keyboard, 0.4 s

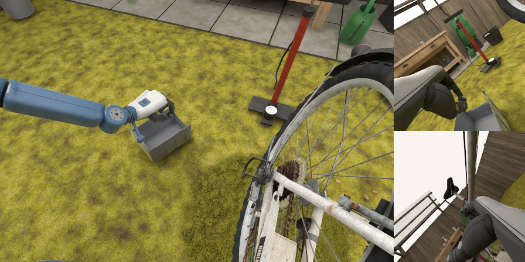R -12 199 -160, -11 -28 95, 96 -28 3, 136, tips 21 -16 175, 30 149 177, 6 149 178, -18 150 173, -40 147 146. L -142 781 635, 29 89 36, -62 46 -64, 3, tips 24 -50 177, 22 -86 178, 10 -63 89, -14 -61 80, -31 -59 73. Camera 976, -2 82 57, 100 2 0

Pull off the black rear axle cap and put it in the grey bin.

L> f19 s1 k1 j1 x3
